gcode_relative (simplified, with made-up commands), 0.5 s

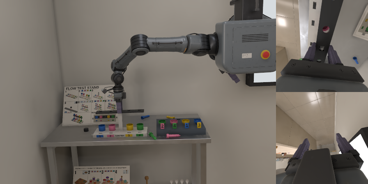R 214 -22 310, -11 -57 -81, 98 -18 0, 94. L 197 726 152, 0 -1 -100, 100 -9 0, 41. Camera -1440 618 606, 98 -1 -20, -2 -100 -5

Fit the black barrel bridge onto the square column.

T2 G91 G1 X-0.4 Y-0.3 Z-5.2 A0.0 B0.0 C0.0 S58.4
